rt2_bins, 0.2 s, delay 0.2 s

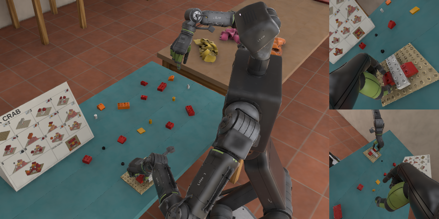R 331 -289 336, 1 -1 -100, 26 97 0, 25, tips 15 19 124, 15 75 125, 7 44 74, -10 40 66, -21 39 59. L 383 158 37, 0 -2 -100, -90 44 -1, 15, tips 15 -26 124, 15 -68 125, 6 -45 63, -10 -43 56, -22 -42 51. Base. Camera 93 977 1164, 18 -74 -65, -96 -27 4

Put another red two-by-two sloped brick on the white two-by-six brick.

0 128 128 128 128 128 128 188 128 128 128 128 128 128 128 128 128 128 128 128 128 128 128 128 128 126 128 128 128 255 128 128 128 128 128 128 128 128 128 128 128 128 128 128 128 128 128 128
